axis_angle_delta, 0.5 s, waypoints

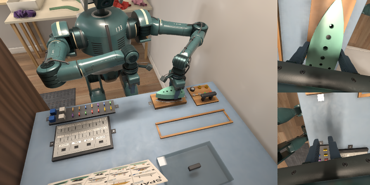R 361 39 152, -1 0 -100, 100 0 -1, 23. L 389 274 68, -1 0 -100, -99 13 1, 70. Base. Camera 893 -123 743, -63 24 -74, 35 94 0

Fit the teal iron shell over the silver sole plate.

right position: 0.0 0.0 0.0
left position: 0.0 0.0 -1.4; rotation: -0.29 -0.95 -0.07 0.2; gripper: 6.2
base: 0.0 0.0 0.0
